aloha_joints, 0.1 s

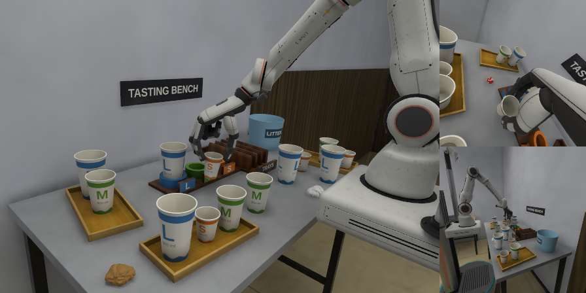R joints -5 11 128 60 27 -102, 549 146 944, 0 2 -100, 75 66 1, 53, tips 21 26 176, 34 100 178, 8 100 178, -14 58 87, -31 57 78. Torso joints 559. Base. Camera -40 828 1271, 61 -73 -31, -75 -65 7
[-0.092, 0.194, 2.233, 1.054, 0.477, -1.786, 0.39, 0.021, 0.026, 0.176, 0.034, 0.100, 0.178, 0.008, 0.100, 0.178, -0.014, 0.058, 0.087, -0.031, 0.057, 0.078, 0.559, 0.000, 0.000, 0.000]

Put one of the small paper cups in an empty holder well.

[-0.014, 0.234, 2.174, 0.987, 0.455, -1.691, 0.28, 0.021, 0.029, 0.176, 0.034, 0.100, 0.178, 0.008, 0.098, 0.177, -0.015, 0.058, 0.086, -0.030, 0.057, 0.078, 0.559, 0.000, 0.000, 0.000]
